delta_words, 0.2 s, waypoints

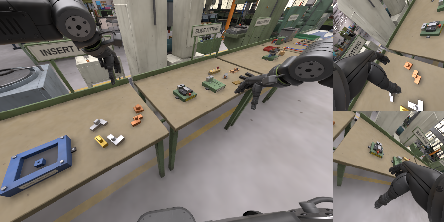R 308 268 347, 0 100 0, -12 0 99, 81, tips 13 -10 103, 18 89 104, 3 90 105, -11 90 102, -24 88 86. L -188 191 386, 0 100 0, 11 0 -99, 72, tips 13 4 105, 20 -79 106, 5 -83 105, -8 -34 56, -18 -33 50. Base. Camera 507, 0 70 72, 100 0 0

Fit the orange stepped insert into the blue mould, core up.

R right 0 tipaway 0 L right 2 down 30 away 6 cw 7 close 20t500488500i500511500m500512500r500500500l500500500 B500500500
